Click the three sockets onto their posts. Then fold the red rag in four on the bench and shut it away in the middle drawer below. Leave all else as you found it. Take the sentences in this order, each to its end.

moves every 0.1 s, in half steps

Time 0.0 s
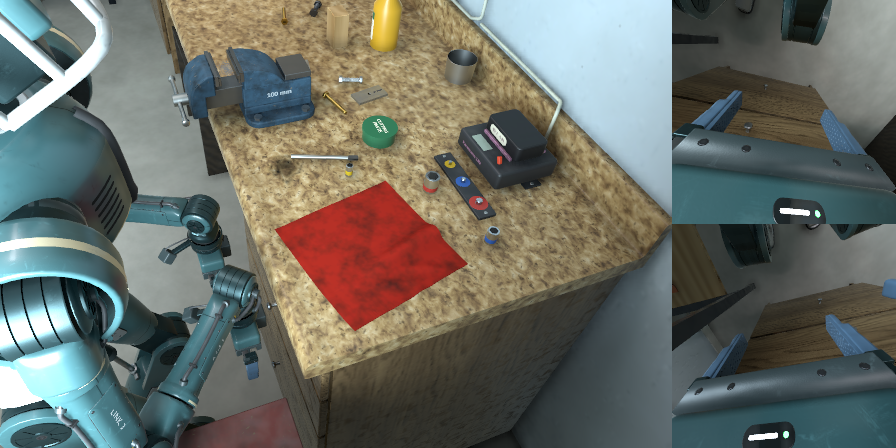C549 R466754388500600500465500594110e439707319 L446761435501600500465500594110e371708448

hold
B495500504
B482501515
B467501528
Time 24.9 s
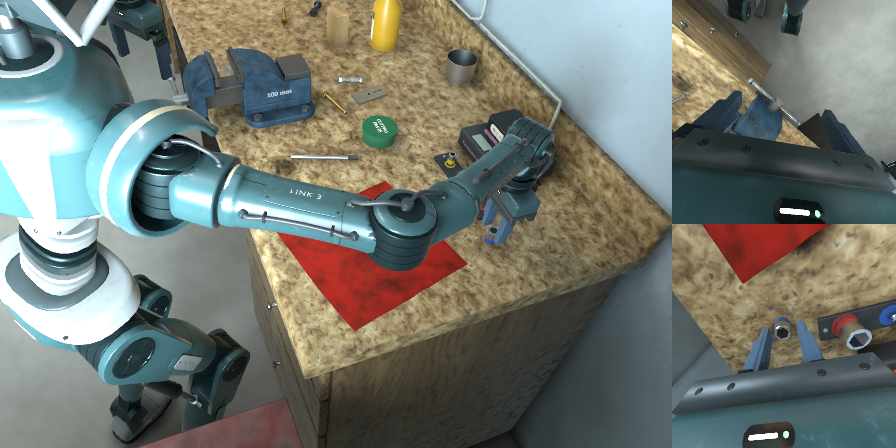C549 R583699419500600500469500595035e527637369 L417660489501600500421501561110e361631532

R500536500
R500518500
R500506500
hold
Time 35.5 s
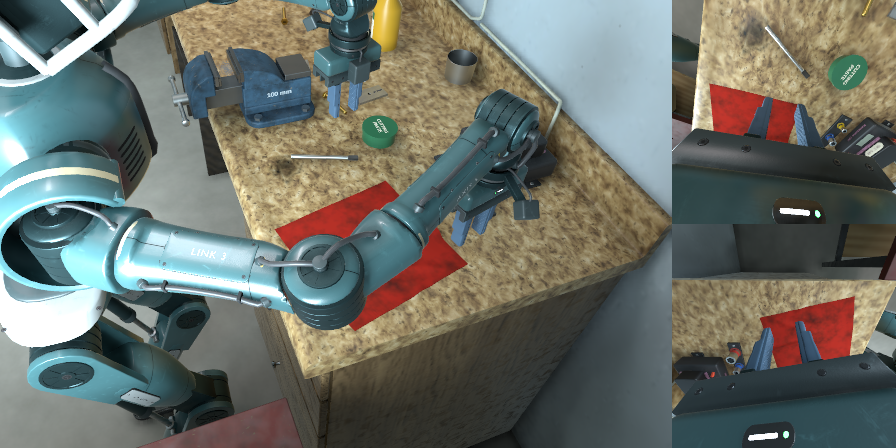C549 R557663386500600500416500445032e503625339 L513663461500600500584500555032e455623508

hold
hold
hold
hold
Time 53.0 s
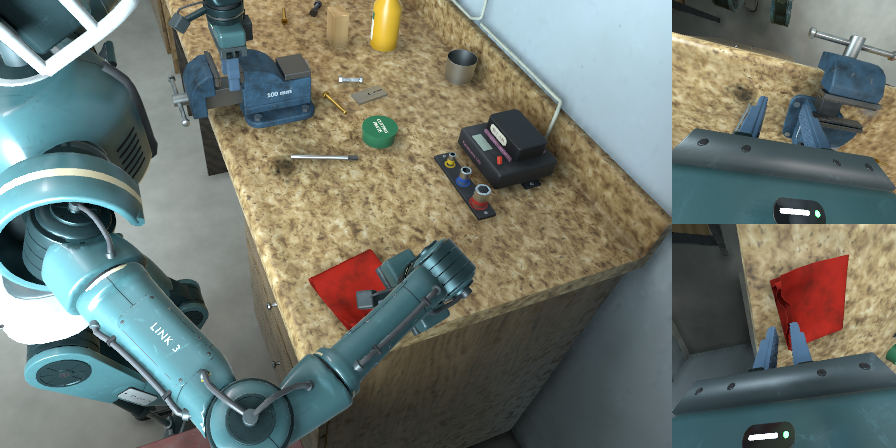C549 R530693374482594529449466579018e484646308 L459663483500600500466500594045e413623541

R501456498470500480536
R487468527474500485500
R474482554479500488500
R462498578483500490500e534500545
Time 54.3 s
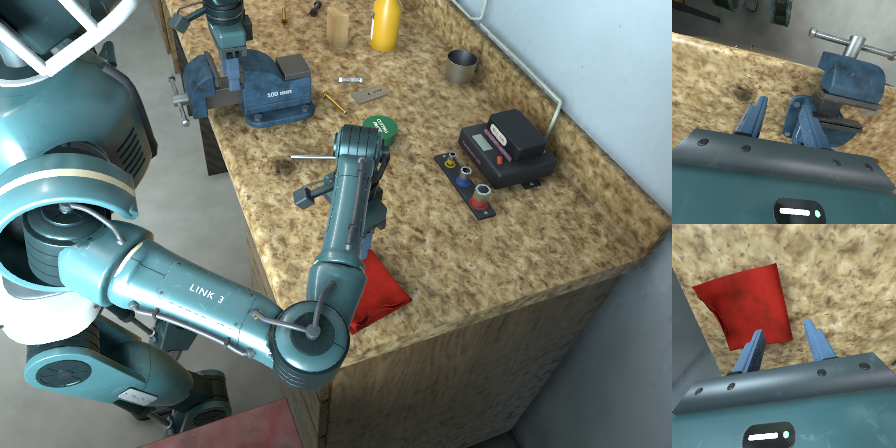C549 R515689403500600500446500584054e499645331 L459663483500600500466500594045e413623541

hold
R509514501500502500500
R515528502
R519544504500502500500
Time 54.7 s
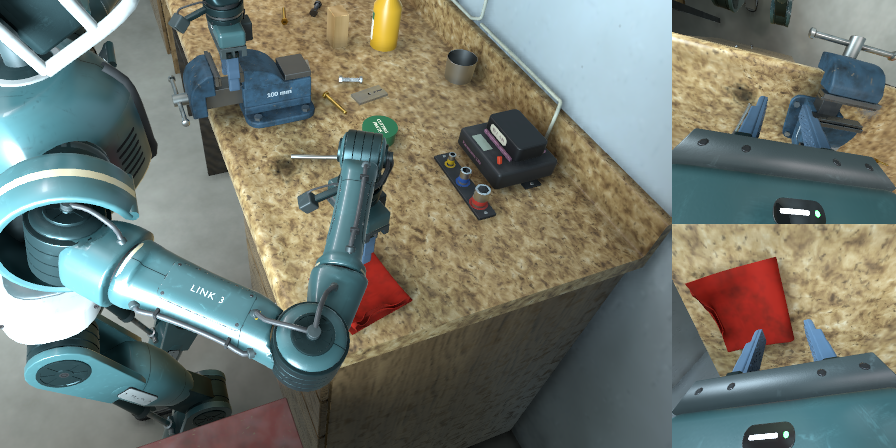C549 R517693403500600500447500585054e498646331 L459663483500600500466500594045e413623541

R519550504500502500500
R513546501
R507536500500502500500
R502524501
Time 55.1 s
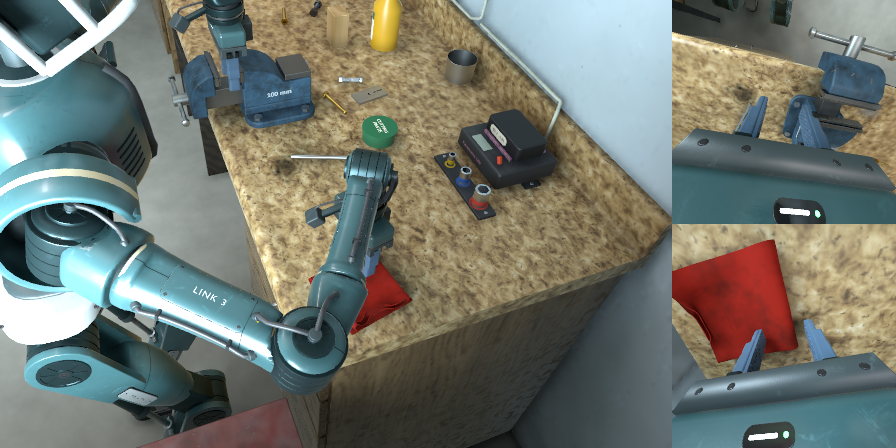C549 R519701404500600500448500585054e498650332 L459663483500600500466500594045e413623541

R500516500
hold
R500502500
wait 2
R500502500
R500504500
R500506500
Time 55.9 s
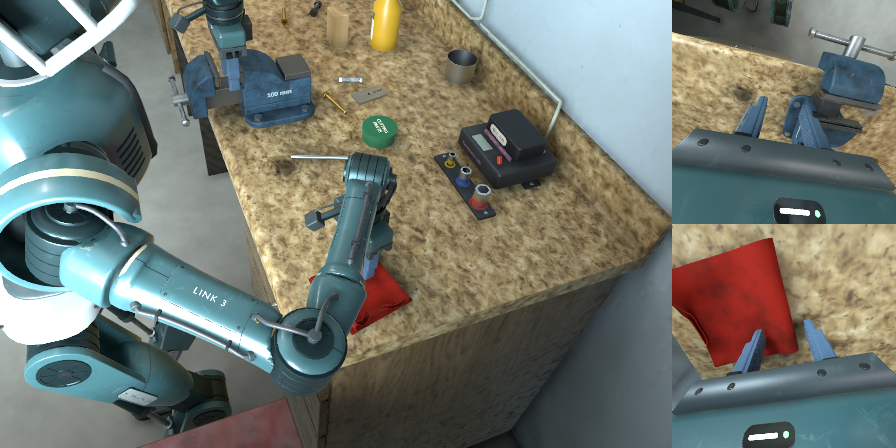C549 R519703404500600500448500585054e498651332 L459663483500600500466500594045e413623541

hold
R501506498502500501492
R503506495
R504506493502500501490
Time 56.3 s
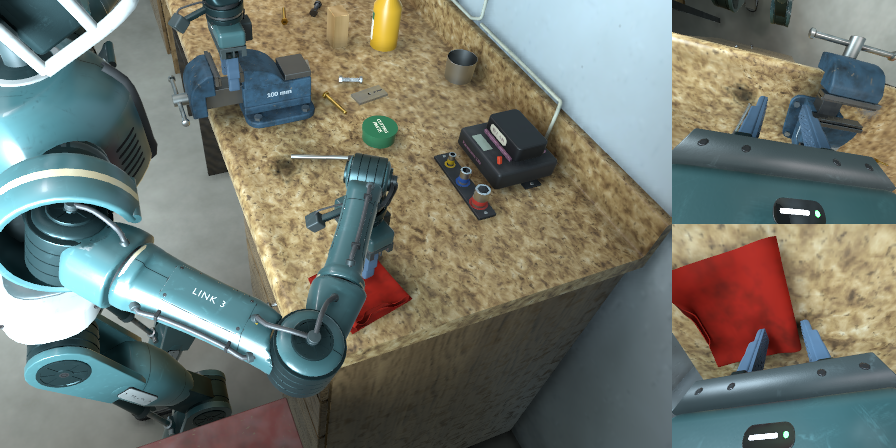C549 R520703403501600500448500585042e498651332 L459663483500600500466500594045e413623541

R505506491
R504506493500500500490
R505506491499500502490
R503506490501500503492
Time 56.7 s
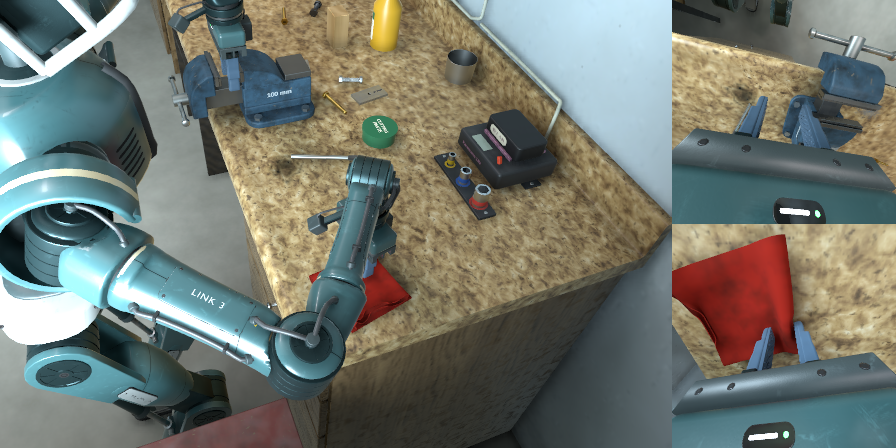C549 R521703402500600500448501585025e497651331 L459663483500600500466500594045e413624541

R503506490
R502506492500500500492
R505506491500500500500
R505508491500500500494
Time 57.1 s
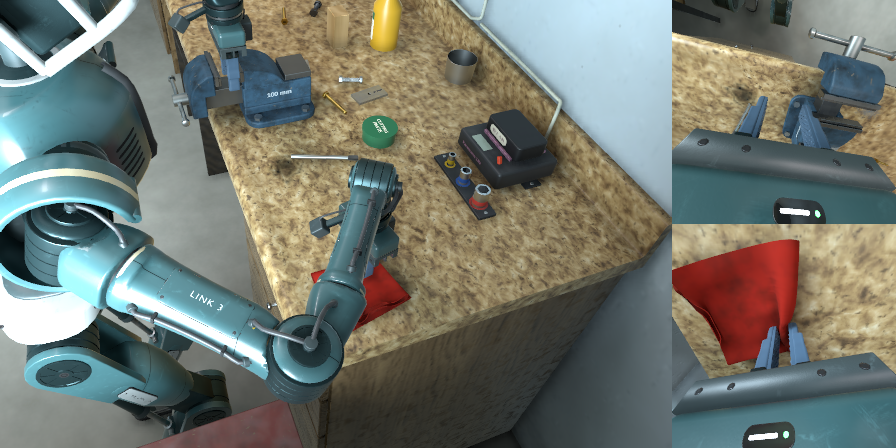C549 R522703400501600500448500585010e497651330 L459663483500600500466500594045e413623541

R506506490
R504506489
R506508490
hold
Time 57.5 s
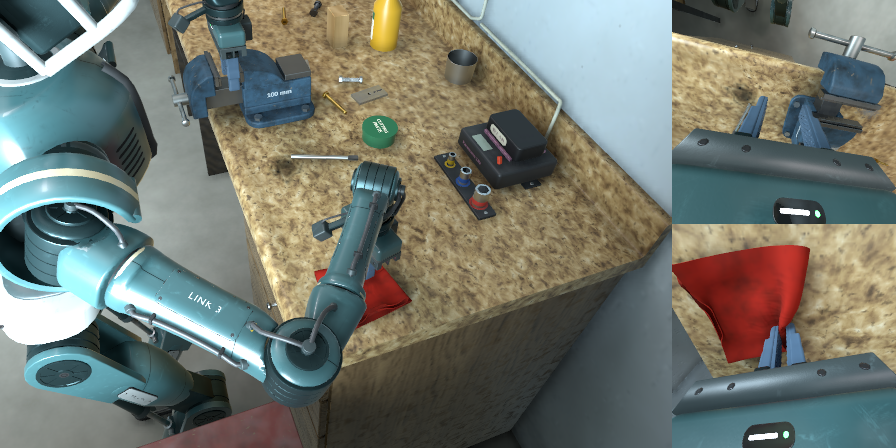C549 R522703399501600500448500585008e496650328 L459663483500600500466500594045e413623541

hold
R500506496
hold
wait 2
R503484495
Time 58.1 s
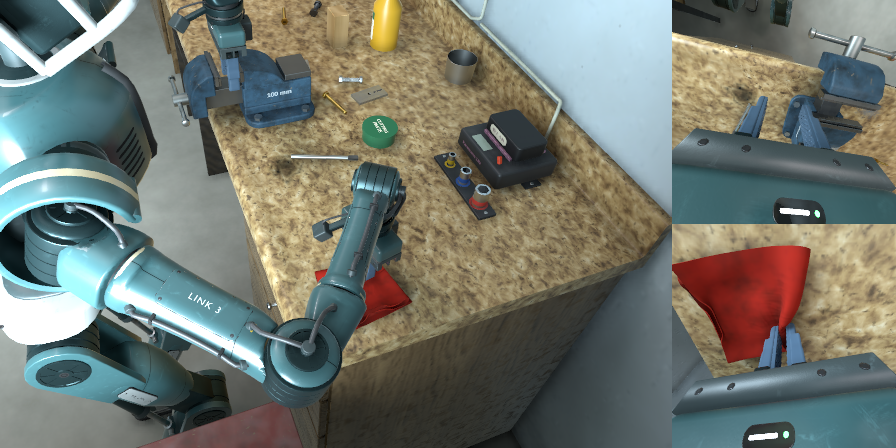C549 R523703399501600500448500585008e496650328 L459663483500600500466500594045e413623541

R507466488
R515438478500500500495
R518416469
R524402458
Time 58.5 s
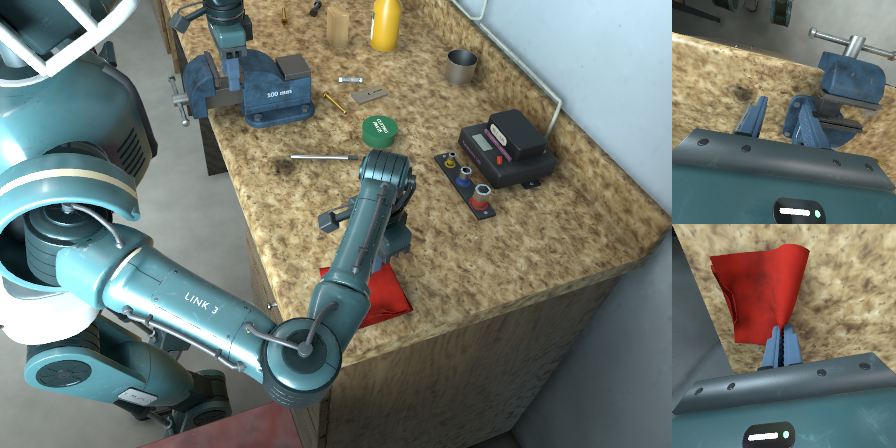C549 R525691394500600500448500585003e496646326 L459663483500600500466500594045e413623541

R526400455
R525396457e499442486
R521396464e499428486
R515410474e496430491
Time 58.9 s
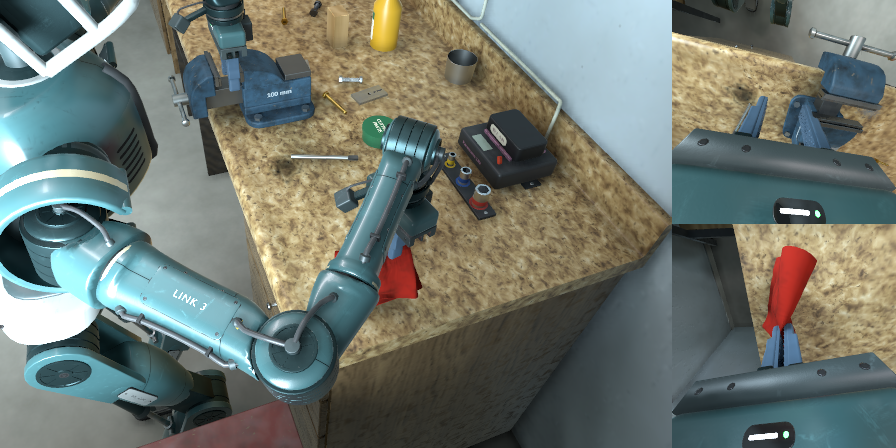C549 R530670386500600500448500585003e495634322 L459663483500600500466500594045e413624541

R510436483e496446495
R505466491e497468498
Re498490499
hold
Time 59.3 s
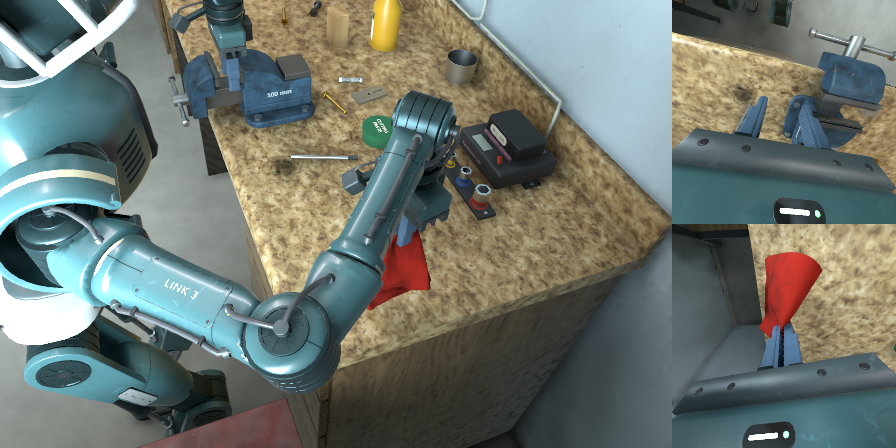C549 R531661383500600500448500585003e495627321 L459663483500600500466500594045e413624541

hold
hold
hold
hold
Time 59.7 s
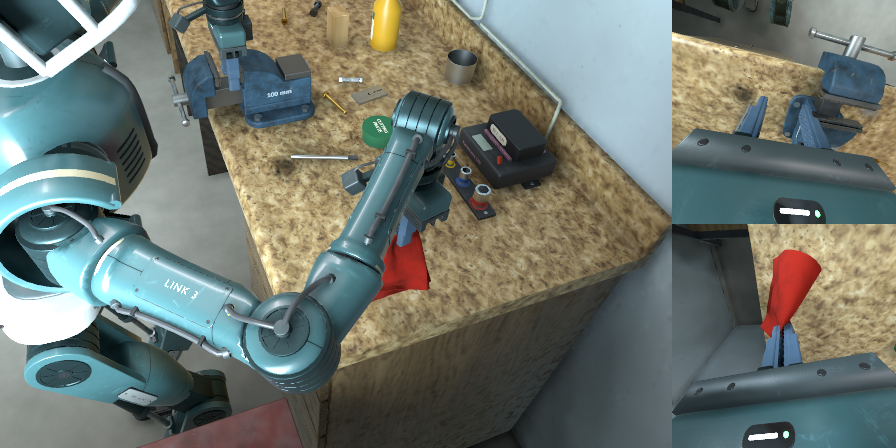C549 R531661383500600500448500585003e495627321 L459663483500600500466500594045e413624541

hold
hold
hold
hold
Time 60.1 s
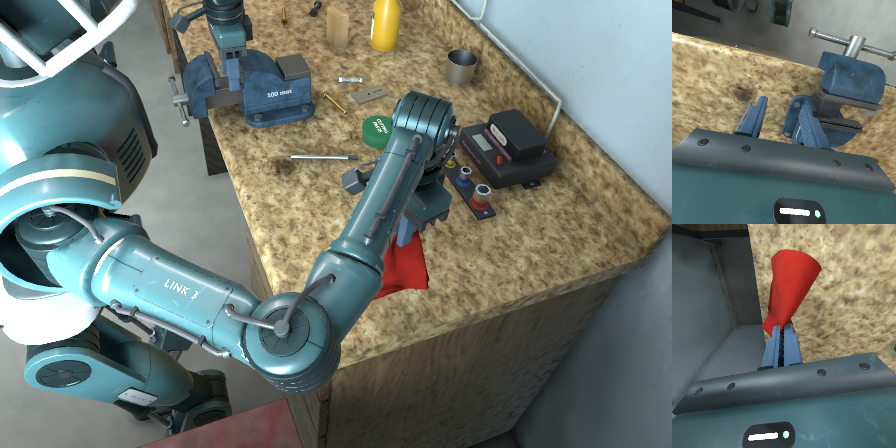C549 R531661383500600500448500585003e495627321 L459663483500600500466500594045e413624541

hold
hold
hold
hold
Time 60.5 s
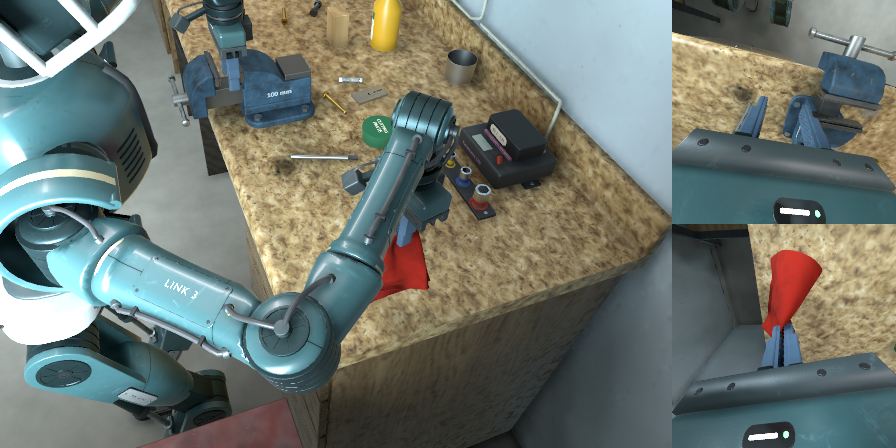C549 R531661383500600500448500585003e495627321 L459663483500600500466500594045e413624541

hold
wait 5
B496501499
B486502497
B473505494
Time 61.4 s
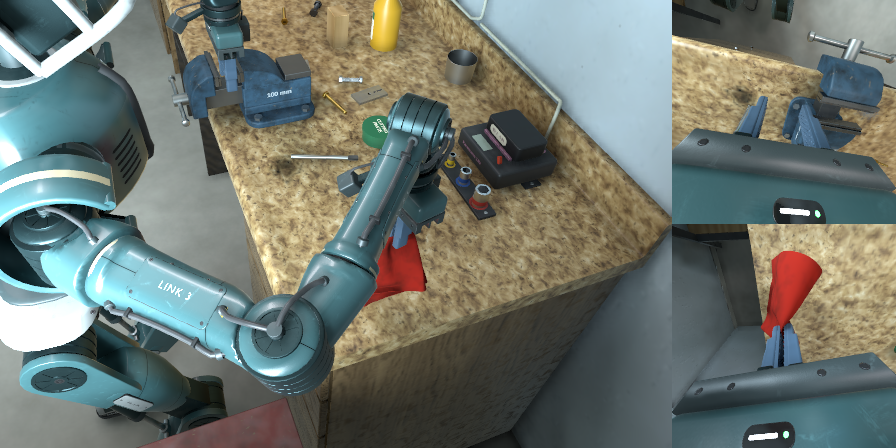C549 R529661382500600500448500586003e493627321 L456663482500600500467500594045e412624541

B461507492
B451509490
B443510488
B437512486
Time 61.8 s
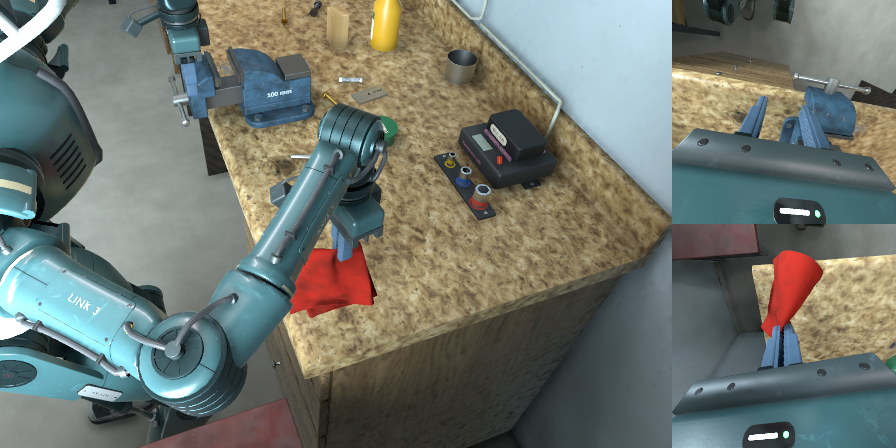C549 R506661375500600500451500587003e471627315 L437663477500600500470500595045e396624537

B434513485
B434513486
B437512487
B443510488
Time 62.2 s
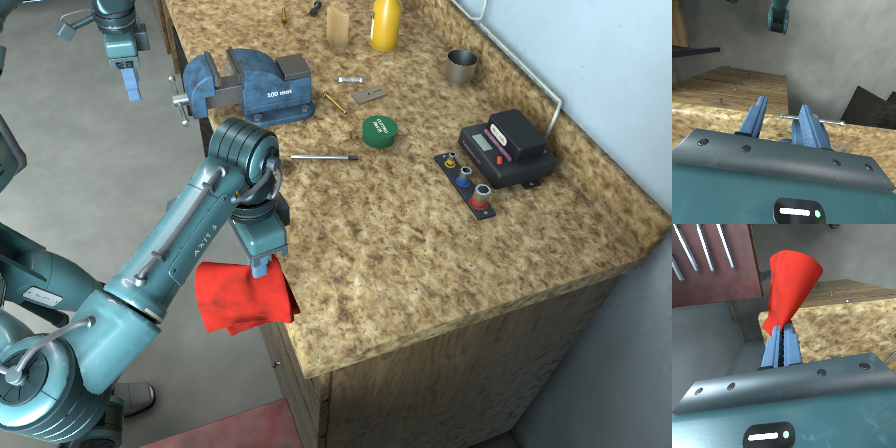C549 R477661367501600500455500589003e439627309 L412663472500600500474500596045e374624534

B450509489
B460507491
B471505493
B484503496
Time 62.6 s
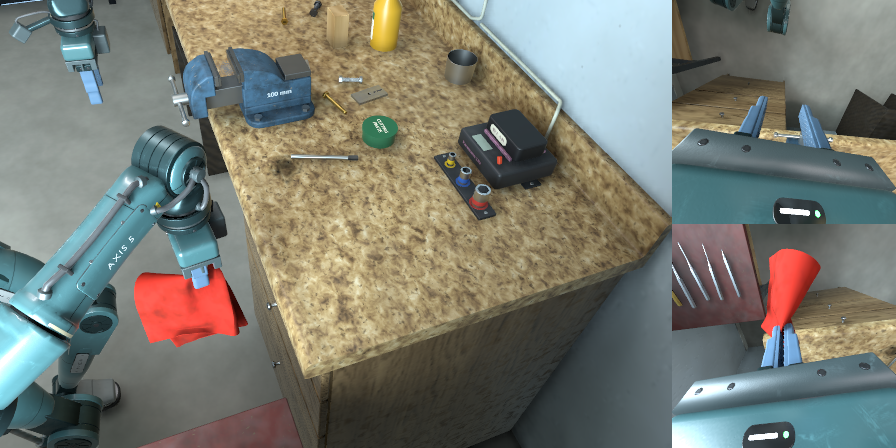C549 R460661363501600500457500590003e419627305 L398663469501600500476500597045e360624532

hold
R504502500
hold
hold
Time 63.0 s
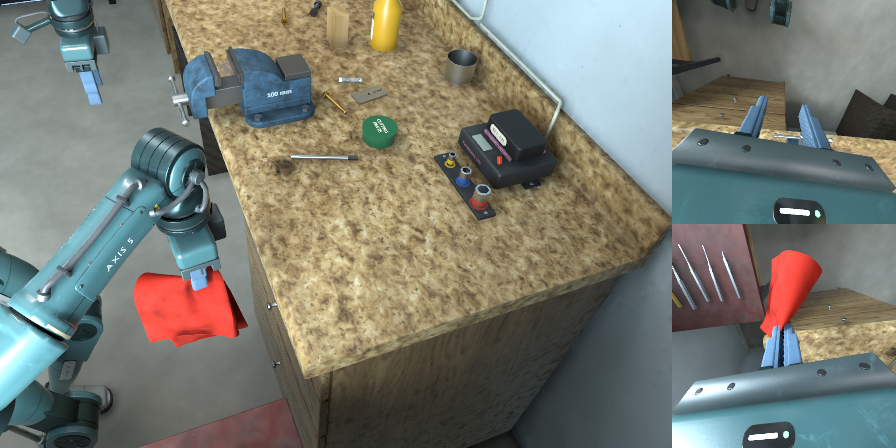C549 R461661363500600500457500590003e418627305 L398663469500600500476500597045e359624532

hold
hold
hold
hold
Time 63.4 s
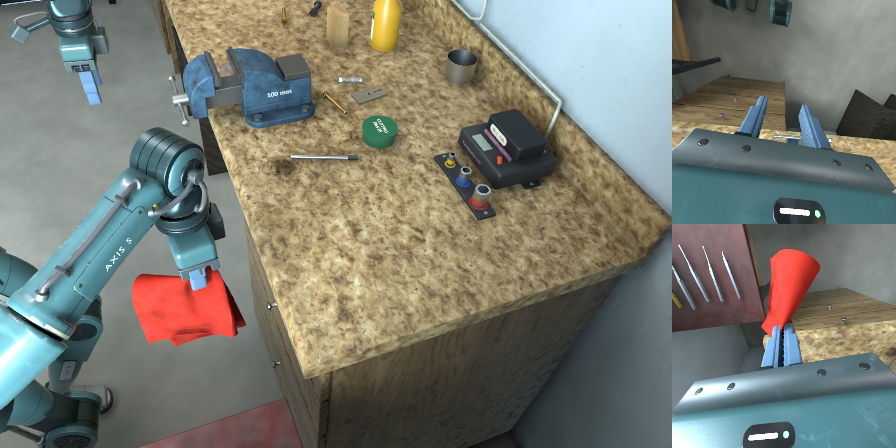C549 R460661363500600500457500590003e417627305 L398663469500600500476500597045e359624532

hold
R500502500 L500502500
R500514500e500514500 L500514500e500514500
R500530500e500530500 L500530500e500530500
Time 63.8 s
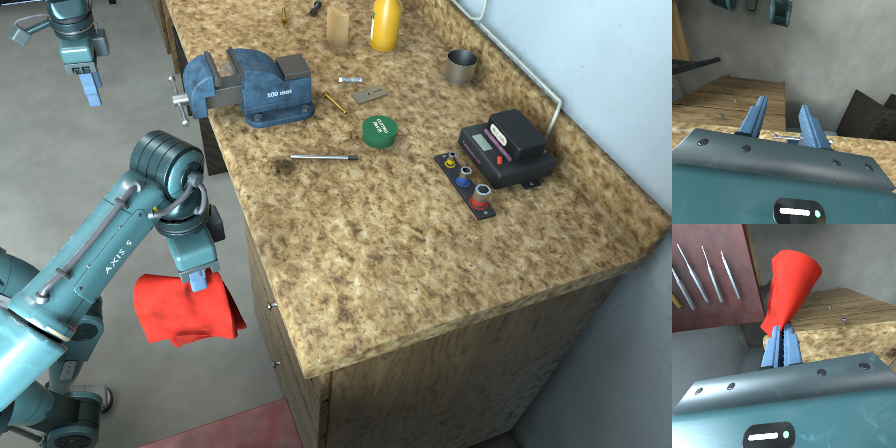C549 R460663363500600500457500590003e417628305 L398665469500600500476500597045e359624532

R500544500e500542500 L500544500e500542500
R500552500e499546497 L500552500e499548502
R500546500e499542497 L500546500e499542502
R500534500e500534500 L500536500e500534500
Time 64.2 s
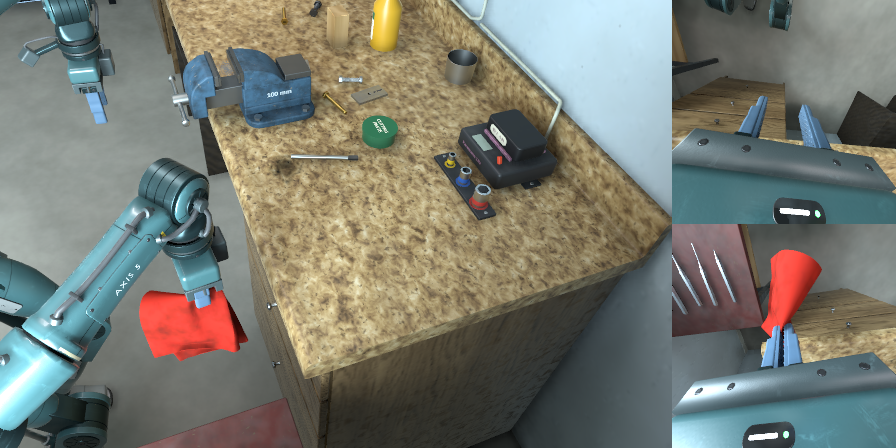C549 R460673363500600500457500590003e417637305 L398675469500600500476500597045e359634532

R500532500e500532500 L500532500e500532500
R500534500e500534500 L500534500e500534500
R500534500e500534500 L500532500e500534500
R500536500e500536500 L500536500e500534500
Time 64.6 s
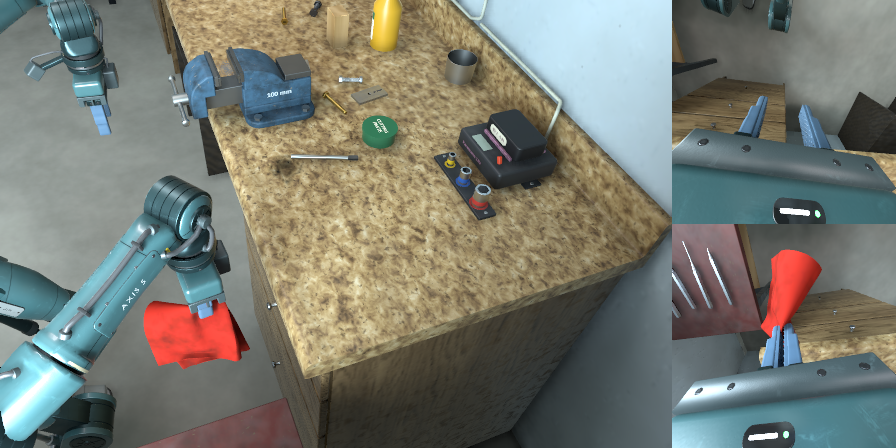C549 R460680363500600500457500590003e417644305 L398681469500600500476500597045e359640532

R500532500e500534500 L500532500e500532500
R500530500e500532500 L500530500e500532500
R500530500e500532500 L500530500e500534500
R500526500e501530503 L500526500e501532498
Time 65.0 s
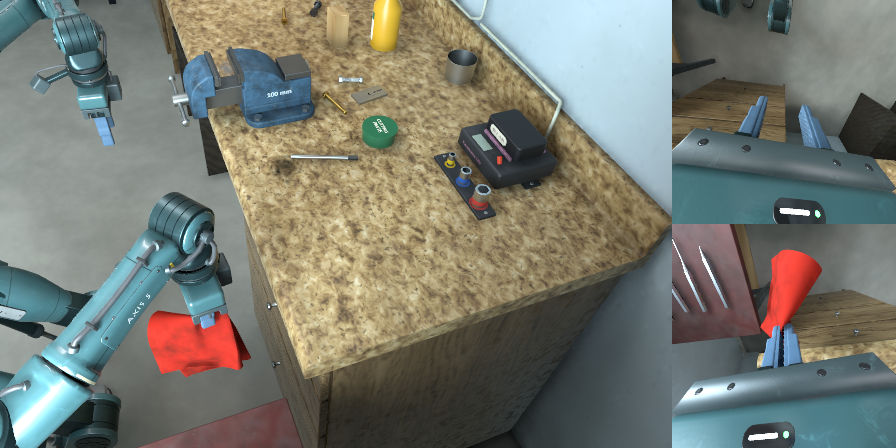C549 R460686363500600500457500590003e417651305 L398688469500600500476500597045e359647532

Re501518503
hold
hold
hold
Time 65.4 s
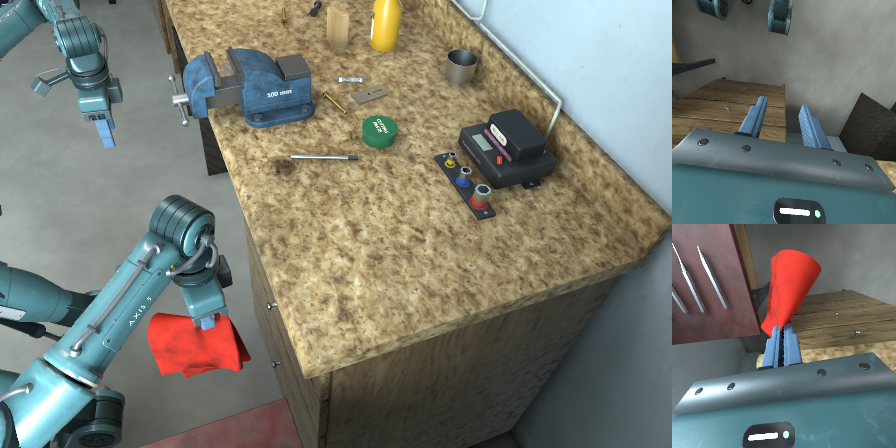C549 R460687363500600500457500590003e417653305 L398689469500600500476500597045e359650532

R500502500
hold
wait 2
L510514493502500496500
L521532483502498490500
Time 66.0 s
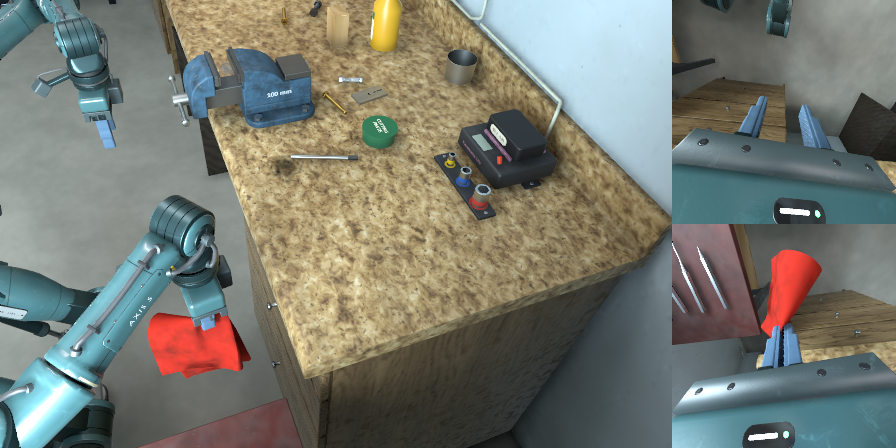C549 R460687363500600500457500590003e417653305 L398690469501600500476500597045e359650532

L538558469505498485500
L553580460507498479500
L565594452510498474500
L569600448509496471500
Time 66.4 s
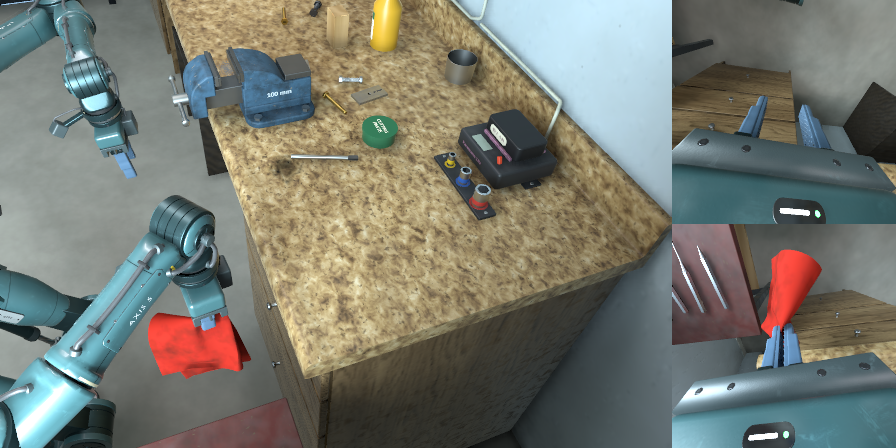C549 R460687363500600500457500590003e417653305 L408705461515599505475499597045e369655527

L570602446508496468500
L570602446508496468500e566548444
L570602446509498469500e563556438
L570600446509498469500e557564431
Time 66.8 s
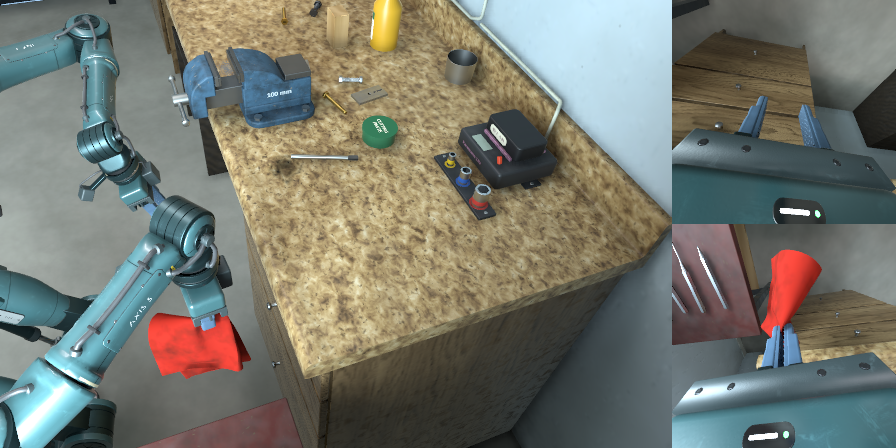C549 R460687363500600500457500590003e417653305 L423726450535593512472499596045e383666516

L568600445509496469500e551568424
L570602446509496469500e546564422
L570600446509498469500
L569598448509498469500
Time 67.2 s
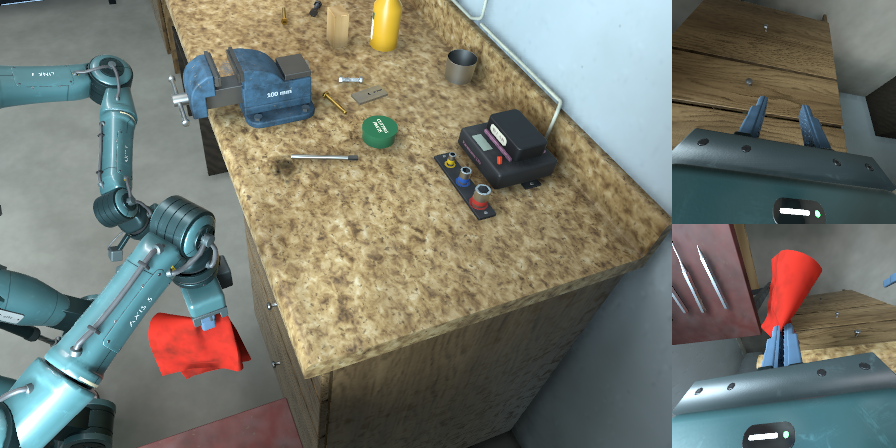C549 R460687363500600500457500590003e417653305 L437747439553583518469498595045e393680499

L567600447507496470500
L567600447507496470500e509570401
L567594453508498473500e503562399
L567588462507498475500e494558401
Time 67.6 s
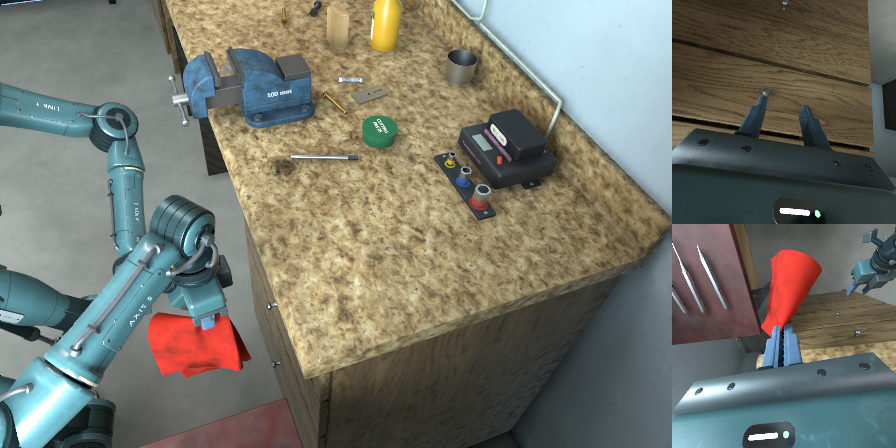C549 R460687363500600500457500590003e417653305 L451767428568569524467500594045e395694479

L564578480505498483500
L559564496503500488500
L545544507
L529528509
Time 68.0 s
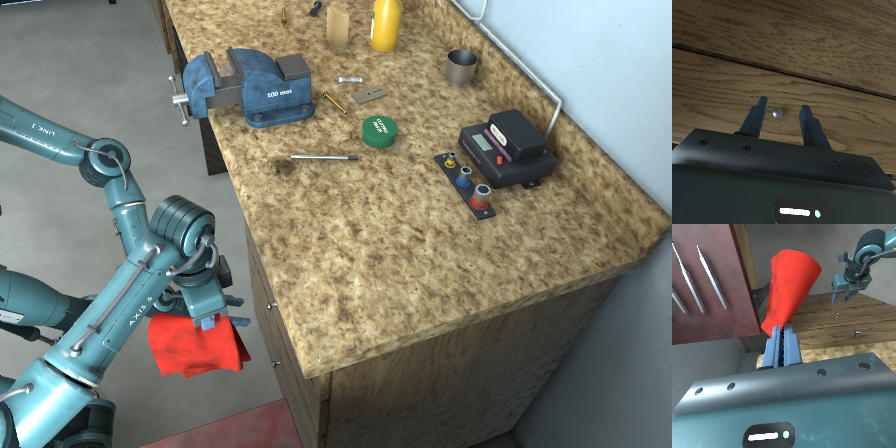C549 R460687363500600500457500590003e417653305 L462780425574562526466500594045e392703465

L516512507
hold
hold
hold
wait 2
